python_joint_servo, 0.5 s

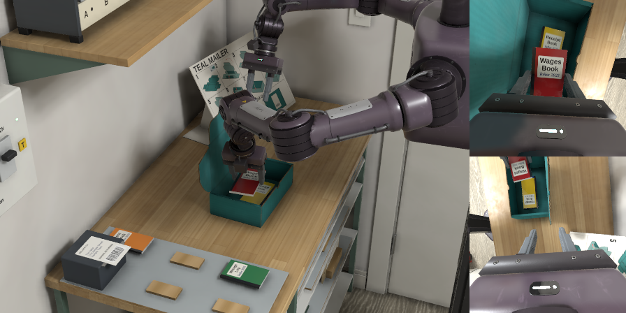R joints 85 45 -84 74 -76 17 37, 587 -203 231, 5 43 -90, 99 -13 0, 45. L joints 76 29 -93 78 -63 4 48, 535 54 112, 0 -35 -94, -100 -1 1, 67. Torso joints 849. Base. Camera 47 1624 1199, 27 -81 -53, -95 -31 -1
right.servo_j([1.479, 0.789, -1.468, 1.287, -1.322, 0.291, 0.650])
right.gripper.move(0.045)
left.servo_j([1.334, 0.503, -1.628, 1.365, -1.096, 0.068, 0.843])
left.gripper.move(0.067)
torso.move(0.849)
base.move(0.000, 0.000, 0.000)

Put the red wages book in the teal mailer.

right.servo_j([1.480, 0.789, -1.467, 1.289, -1.322, 0.291, 0.652])
left.servo_j([1.247, 0.240, -1.699, 1.073, -1.016, 0.090, 0.693])
left.gripper.move(0.058)
